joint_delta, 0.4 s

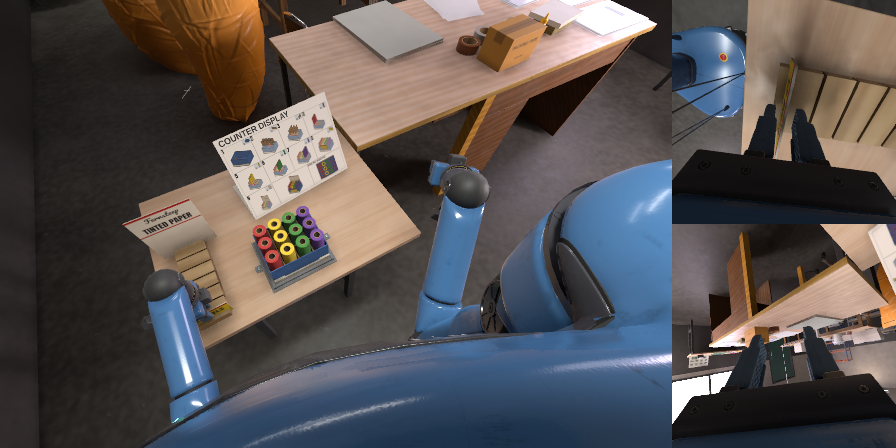R joints 32 -3 133 0 -77 0, 475 -458 1190, 68 -42 -60, 52 85 0, 47. L joints 7 -5 104 0 -99 -87, 404 254 937, 0 0 -100, 99 16 0, 22. Torso joints 845. Base. Camera 94 -23 1755, 48 -17 -86, -34 -94 0

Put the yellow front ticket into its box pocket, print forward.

L500500500500500499479 B500500500
